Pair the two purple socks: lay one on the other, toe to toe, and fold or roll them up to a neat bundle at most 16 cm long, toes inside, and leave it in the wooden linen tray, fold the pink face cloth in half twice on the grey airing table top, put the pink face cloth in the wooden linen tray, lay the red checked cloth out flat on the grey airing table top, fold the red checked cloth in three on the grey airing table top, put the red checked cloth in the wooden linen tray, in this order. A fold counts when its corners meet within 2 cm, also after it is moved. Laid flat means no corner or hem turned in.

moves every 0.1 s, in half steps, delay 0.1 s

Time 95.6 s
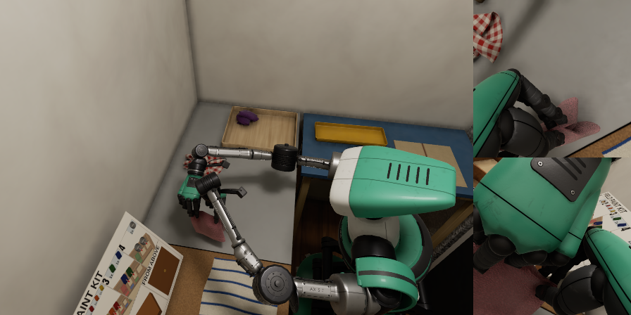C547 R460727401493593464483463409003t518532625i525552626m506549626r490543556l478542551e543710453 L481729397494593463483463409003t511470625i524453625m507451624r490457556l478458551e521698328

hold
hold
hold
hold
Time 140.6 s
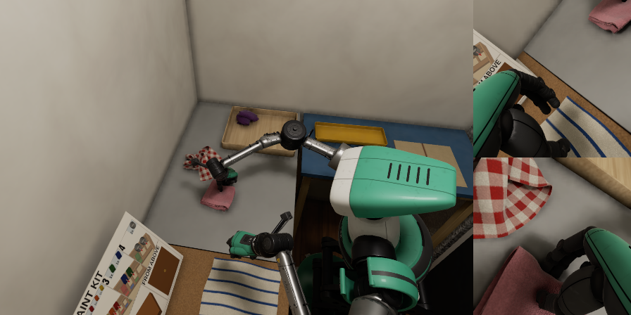C547 R482757454494599488542514590021t515527625i524563626m506563625r490540566l479539560e552697471 L503727364500600500585500448040t514481625i523426625m506426625r490460566l479461560e549694270

R498504494t500506500i500493500m500495500
R498506494t500506499i500492499m500494499
R498506494t500502499i500491499m500494499
R498504494i499495498m500493499
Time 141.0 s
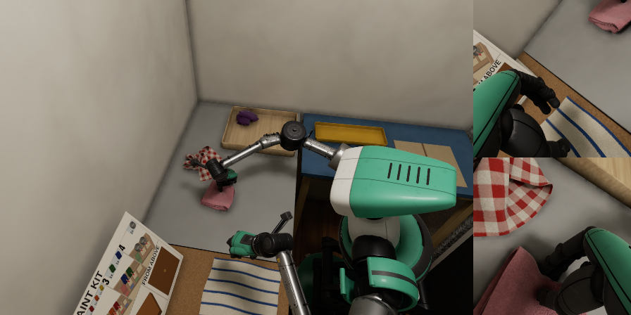C547 R482757453493599488542514590015t515529625i524558627m507559626r490540566l479539560e551697470 L504727364500600500585500448040t514481625i523426625m506426625r490460566l479461560e549694271

R497504492
R497506492m500493499
Rm500493499
Ri500499500m499498499
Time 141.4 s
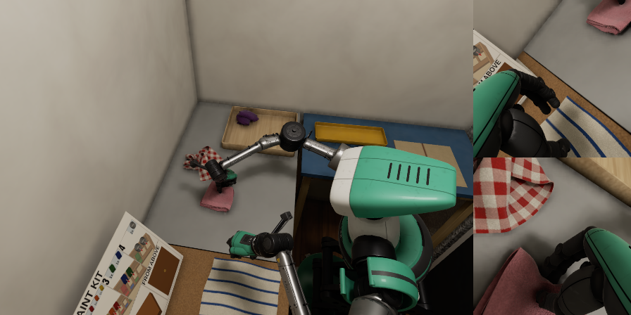C547 R481757452494599488542514590014t515526625i524556625m507555626r490540566l479539560e551698469 L503727364500600500585500448040t514481625i523426625m506426625r490460566l479461560e549694270

Rt501517496i499493498m499493496r500500498l500500499
Rt503529490i497487495m498488492r500500497l500500497
R500504500t504537485i496484492m498484490l501500497
Ri497486493r500500497
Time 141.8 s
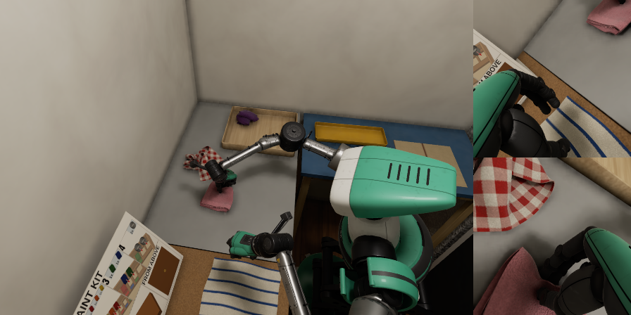C547 R481757452493599488542514590007t515530624i523552625m506552625r490540564l479539558e550698469 L503727364500600500585500448040t514481625i523426625m506426625r490460566l479461560e549694270

R500504502r500500497l501501498
Ri499486494m497484492l500500498
R500500502500500500500t503533486i497485494r500500497l500500498
R502484504494500502500t503534485m497483491l500500498
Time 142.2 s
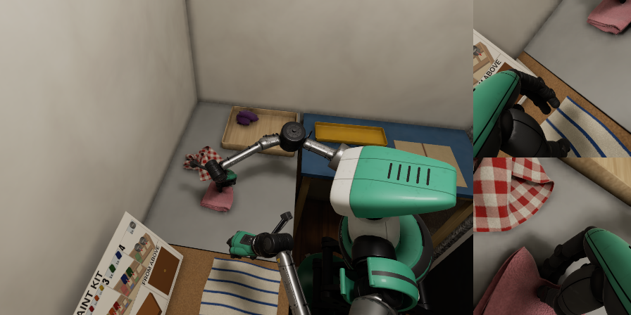C547 R481757452494599487542514590005t516532624i524551624m508552625r490540561l479540555e550698469 L503727364500600500585500448040t514481625i523426625m506426625r490460566l479461560e549694270

R504468506490500505500t503535485m497483491r500501497l500501498
R506460506490500505500i496484493m497482490l500501498
R508466503492500503500r500501498l500501498
R504480502t504536484m499482490
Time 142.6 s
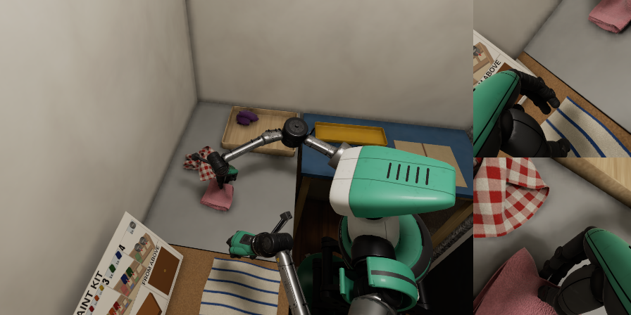C547 R482751453491598481541521589004t515532624i522551625m506551626r490541558l479541553e553695473 L503727364500600500585500448040t514481625i523426625m506426625r490460566l479461560e549694271

R500494500498500500500i497483492r499501499l500501499
R500500500m498482490r499501499l500501499
Ri497483492
Rr500501499
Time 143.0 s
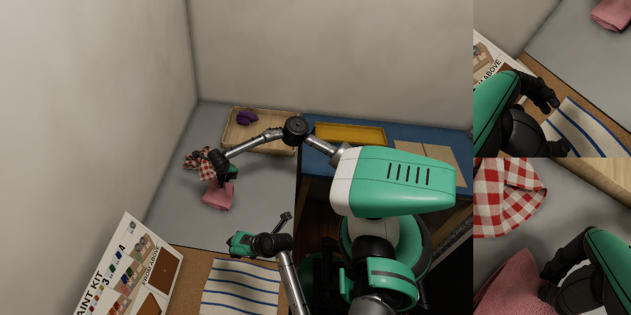C547 R482749453491598480541522588004t515532625i521550625m506550626r490542557l478542551e554695474 L503727364500600500585500448040t514481625i523426625m506426625r490460566l479461560e549694270

Rt504537483m498482489
Rr500501499
hold
R502496500t504538483
R512478505496496502500e515480515
R527456514490492505500e534460534
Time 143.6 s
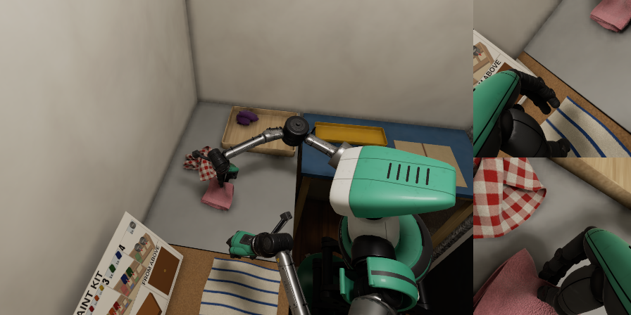C547 R483749453491597480541522588004t516531625i523550625m507550626r490543556l478542551e554695474 L503727364500600500585500448040t514481625i523426625m506426625r490460566l479461560e549694270

R542442523488488505500m497481489e554462552
R552440530486486505500e558476560
R561454542488488503500e567490563
R566466549490488503500i496483492e575494563
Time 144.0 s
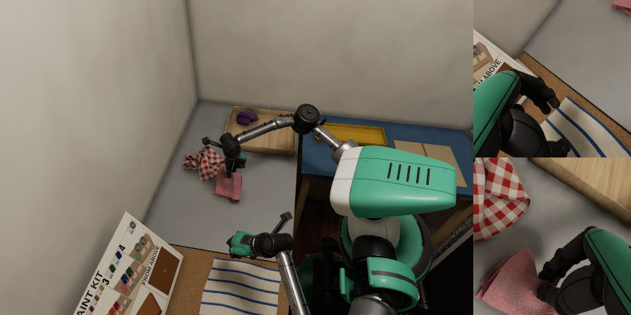C547 R494736459489595470531532589003t516531625i523549625m507550626r490543556l478542551e568687488 L503726364500600500585501448040t514481625i523426625m506426625r490460566l479461560e549693270

R570480551492488501500e574506559
R568480553492488501500
R568482555492490501500
R568486557492490501500
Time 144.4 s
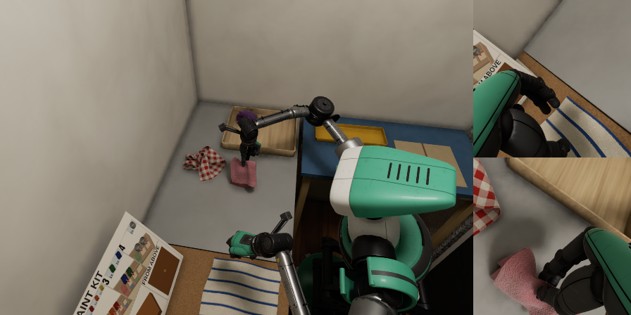C547 R507732469490593464524537590003t516530625i522549625m507549626r490543556l478542551e581688497 L503727364500600500585500448040t514481625i523426625m506426625r490460566l479461560e549694270

R563490564494492500500
R557494568496494500500t503540482
R551498569496494500500
R545500565
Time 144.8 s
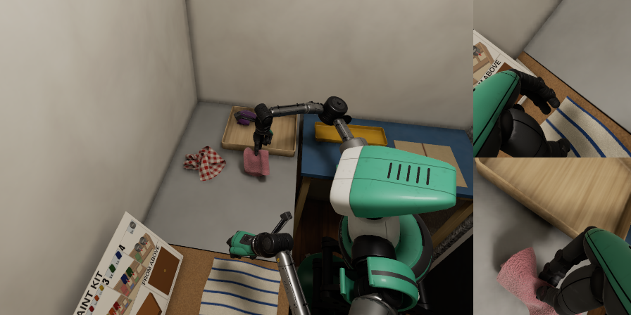C547 R521730483491591460518541589003t516530625i522549625m507549626r490543556l478542551e597694505 L503727364500600500585500448040t514481625i523426625m506426625r490460566l479461560e549694270

R534502554500496498500
R525500540
R516500523500500500500
hold
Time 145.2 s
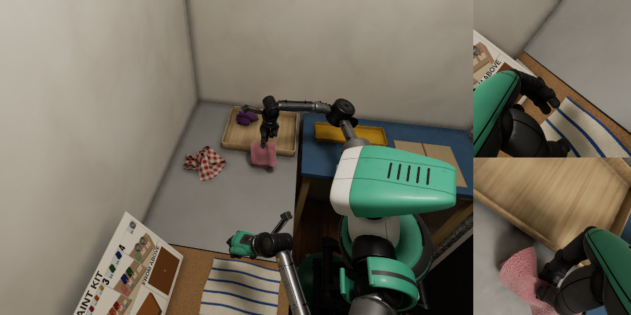C547 R528730494492591459516542589003t517531625i522549625m507549626r490543556l478542551e607699508 L503727364500600500585500448040t514481625i523426625m506426625r490460566l479461560e549694270

hold
hold
hold
hold
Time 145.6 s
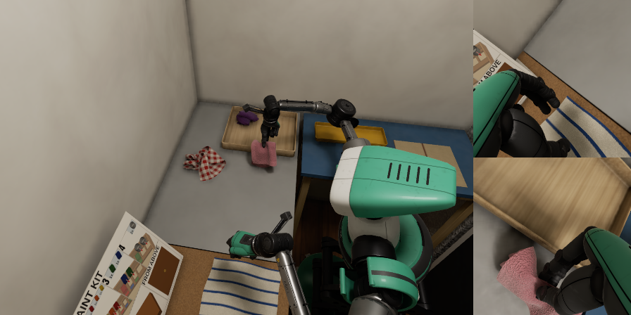C547 R528730494492591459516542589003t517531625i522549625m507549626r490543556l478542551e608699508 L503727364500600500585500448040t514481625i523426625m506426625r490460566l479461560e549694270

hold
hold
hold
hold
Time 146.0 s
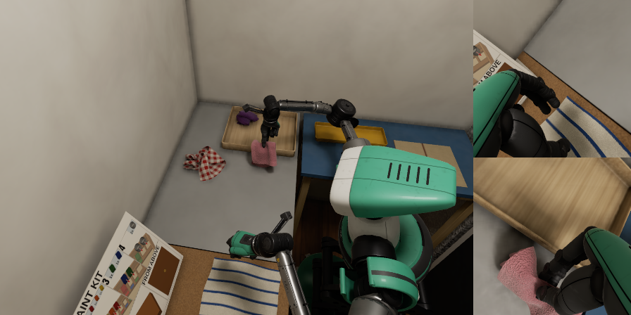C547 R528731494492591459517542589003t517531625i522549625m507549626r490543556l478542551e608699508 L503727364500600500585500448040t514481625i523426625m506426625r490460566l479461560e549694270

hold
hold
hold
hold
hold
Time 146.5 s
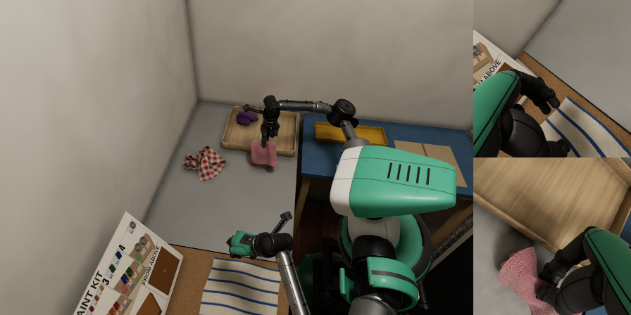C547 R528731494492591459517542589003t517531625i522549625m507549626r490543556l478542551e608699508 L503727364500600500585500448040t514481625i523426625m506426625r490460566l479461560e549694270

hold
hold
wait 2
R508504526498494500500
R514508553498490500500
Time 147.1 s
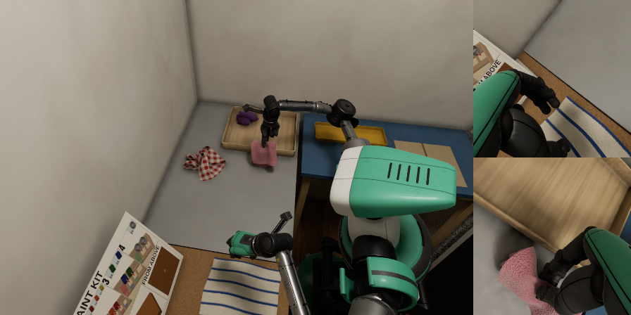C547 R528731494492591459516542589003t517531625i522549625m507549626r490543556l478542551e609700508 L503727364500600500585500448040t514481625i523426625m506426625r490460566l479461560e549694270

R519512569500490500500i496483492
R521514569500490500500
R519518565500490500500m497482489
R518520563500490500500
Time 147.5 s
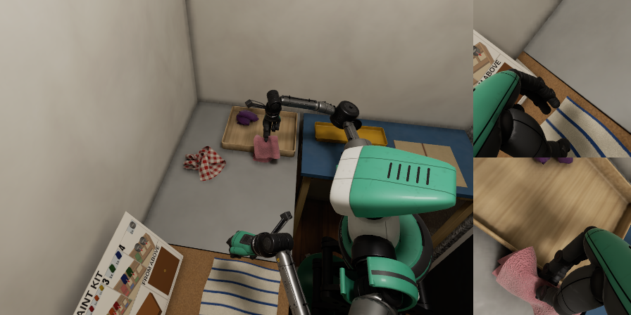C547 R531733507495590457510543590003t517530625i523548625m507549626r490543556l478542551e613703509 L503727364500600500585500448040t514481625i523426625m506426625r490460566l479461560e549694270

R520526559500490500500
R520530557502490500500
R520530555502492500500
R518528555500494500500
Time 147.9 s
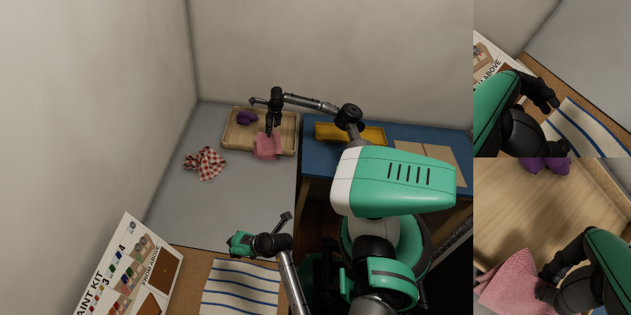C547 R536739520499590457503543590003t517530625i523548625m507548626r490543556l478542551e618706509 L503727364500600500585500448040t514481625i523426625m506426625r490460566l479461560e549694270

R518528555500494500500
R518526557502496500500
R520526557
R520524557504498502500
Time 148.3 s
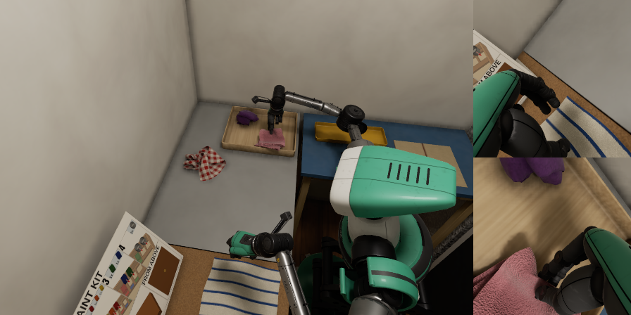C547 R540746534501590457499543590003t518530625i523548625m507548626r490543556l478542551e621708509 L503727364500600500585500448040t514481625i523426625m506426625r490460566l479461560e549694270

R520522557
R520518557504500500500
R518516557
R518512555504500500500
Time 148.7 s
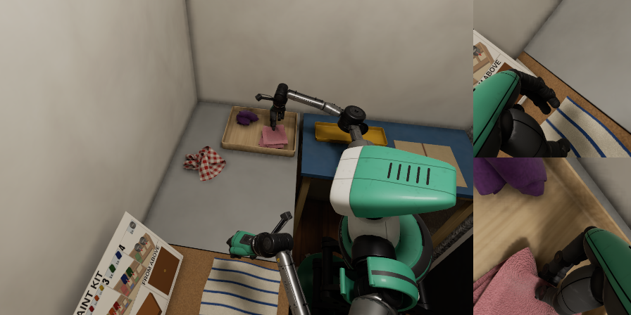C547 R544750545501591459498541591003t518530625i523548625m507548626r490543556l478542551e622709509 L503727364500600500585500448040t514481625i523426625m506426625r490460566l479461560e549694270

R518510555
R518510555504500502500
R515508547
R513506537504500500500
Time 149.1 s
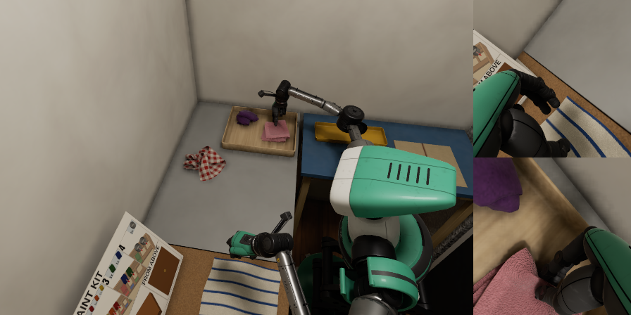C547 R548753559501592461498539592003t518530625i523548625m507548626r490543556l478542551e620708509 L503727364500600500585500448040t514481625i523426625m506426625r490460566l479461560e549694270

R507504520
hold
hold
hold
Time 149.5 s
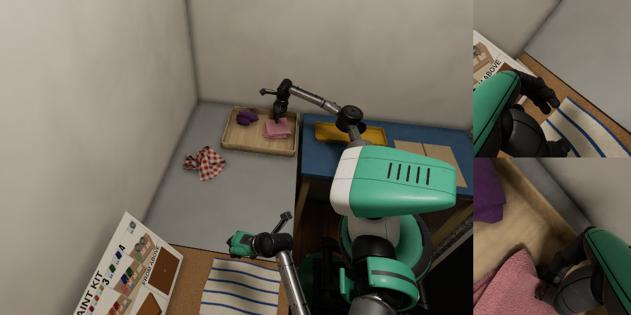C547 R549754562501593462498538592003t518530625i523548625m507548626r490543556l478542551e619708509 L503727364500600500585500448040t514481625i523426625m506426625r490460566l479461560e549694270

R498482494498506500500
R497466490496512500500
R495460486496514500500
R495464486496516500500
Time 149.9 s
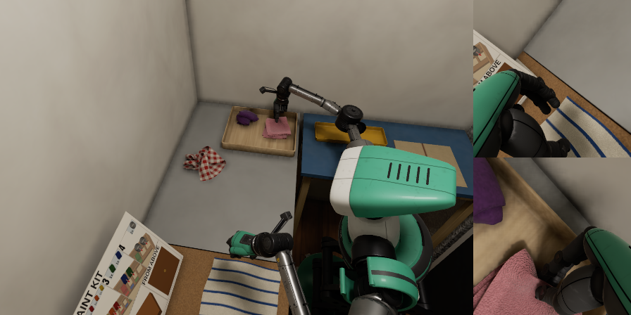C547 R549749561498592461504540592003t517530625i523548625m507548626r490543556l478542551e618707509 L503727364500600500585500448040t514481625i523426625m506426625r490460566l479461560e549694270

R497472486496516500500
R497478488496516500500
R497482488496516500500
R497484488496516500500
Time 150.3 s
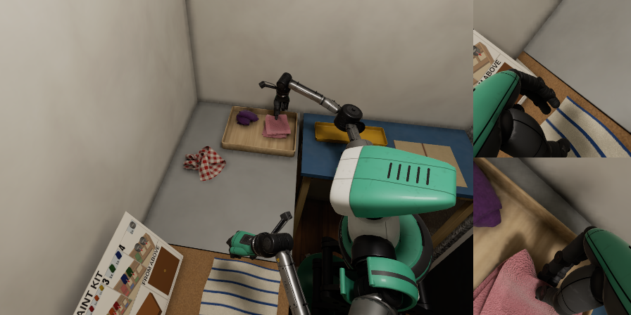C547 R548744558494591459513542590003t517530625i523548625m507548626r490543556l478542551e618707509 L503727364500600500585500448040t514481625i523426625m506426625r490460566l479461560e549694270

R497484488496514500500
R497484488496514500500t503541482
R497484488496514502500
R497488490496512500500
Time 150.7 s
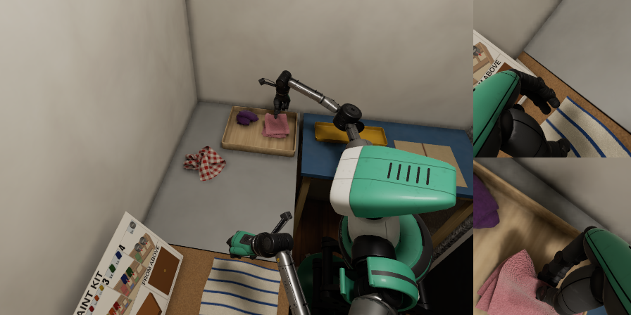C547 R547741556489590457523544587003t516530625i523548625m507548626r490543556l478542551e617706509 L503727364500600500585500448040t514481625i523426625m506426625r490460566l479461560e549694270

R500492496498508500500
hold
hold
hold
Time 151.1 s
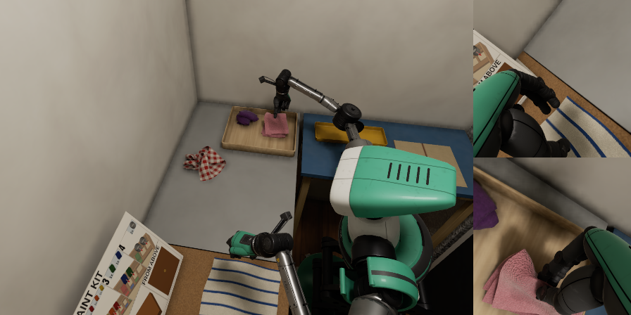C547 R546739554486589457528545584003t516530626i523548625m507549626r490543556l478542551e616706509 L503727364500600500585500448040t514481625i523426625m506426625r490460566l479461560e549694270

hold
R498494496496502502500
R495490492492504503500
R493488492492504503500
R493486492492504503500
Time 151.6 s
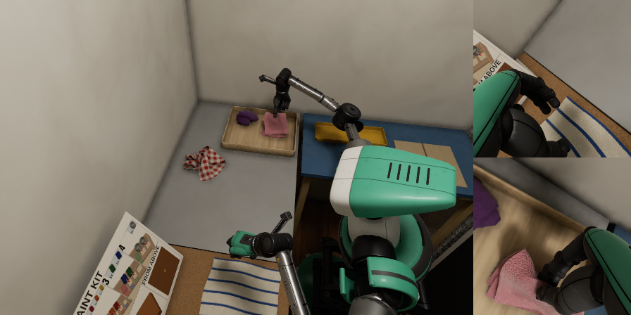C547 R546737553484587454529549582003t516530626i523548625m507548626r490543556l478542551e616705509 L503727364500600500585500448040t514481625i523426625m506426625r490460566l479461560e549694270

R493486492490504503500
R493488492492504503500
R498494496496502502500
hold
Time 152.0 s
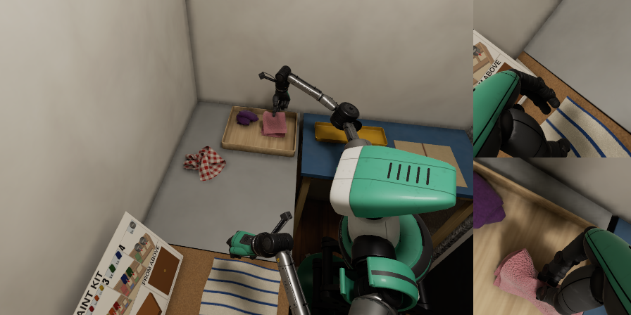C547 R544735552481584450530554579003t516530626i523548625m507548626r490543556l478542551e613704509 L503727364500600500585500448040t514481625i523426625m506426625r490460566l479461560e549694270

hold
R500498500
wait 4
R500512502500504500500
R500524504502506500500
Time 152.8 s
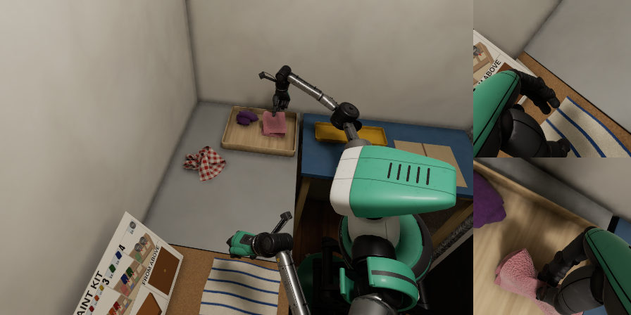C547 R544735552480584450530554579003t516530626i523548625m507548626r490543556l478542551e613704509 L503727364500600500585500448040t514481625i523426625m506426625r490460566l479461560e549694270

R500528504504508498500
R500526504504508498500
R500526504504506498500
R500524504502506500500
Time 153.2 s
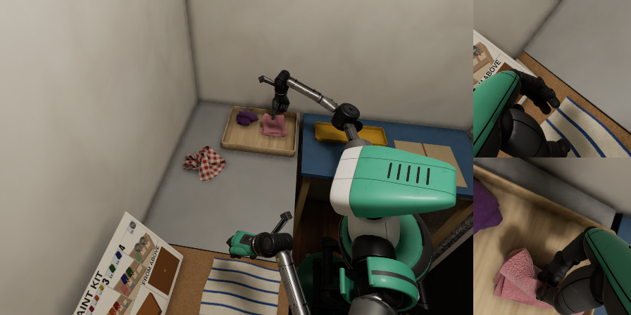C547 R544741553479586453535551578003t516530626i523548625m507548626r490543556l478542551e615706509 L503727364500600500585500448040t514481625i523426625m506426625r490460566l479461560e549694270

R500514502502504500500
hold
hold
hold
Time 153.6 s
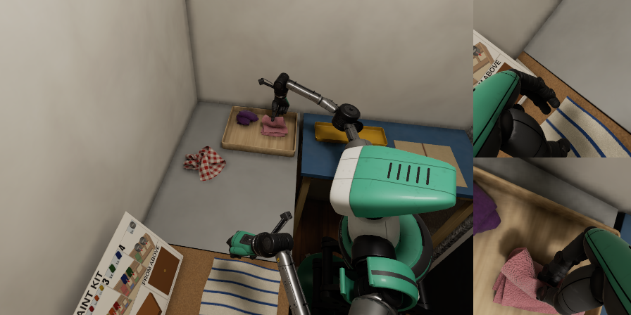C547 R544744553478586455537550578003t516530626i523548625m507548626r490543556l478542551e615706509 L503727364500600500585500448040t514481625i523426625m506426625r490460566l479461560e549694270

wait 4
R502492498506502502500
R502484496512502501500
R502480496516502501500
R502480496518502503500
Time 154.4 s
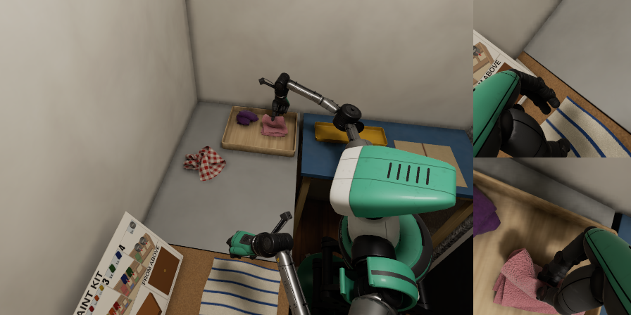C547 R544742553477588459537547580003t516530626i523548625m507549626r490543556l478542551e617707509 L503727364500600500585500448040t514481625i523426625m506426625r490460566l479461560e549694270

R502482496518502503500
R504482494518502503500
R502482494518500503500
R502484494518500503500
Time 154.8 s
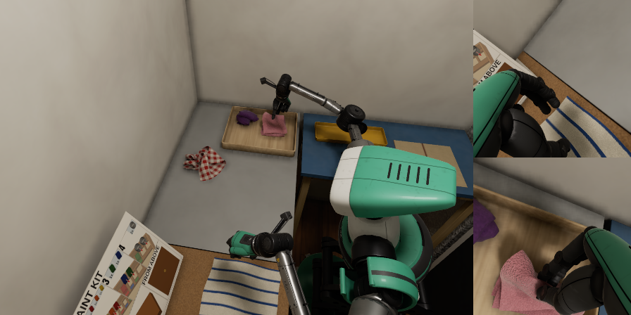C547 R544739553475593472538536585003t516531626i524548625m507549626r490543556l478542551e621707509 L503727364500600500585500448040t514481625i523426625m506426625r490460566l479461560e549694270

R502488494518500505500
R502490496518500505500
R502492494518500505500
R502492494518500505500
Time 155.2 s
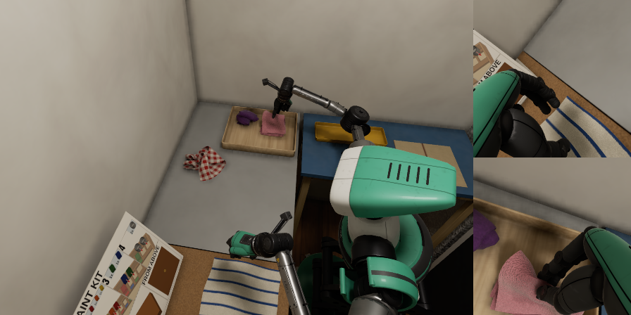C547 R544736552473595485537525590003t516531626i524548625m507549627r490543556l478542551e626709508 L503727364500600500585500448040t514481625i523426625m506426625r490460566l479461560e549694270

R502492494516500503500
R502494496512500503500
R502496498
hold
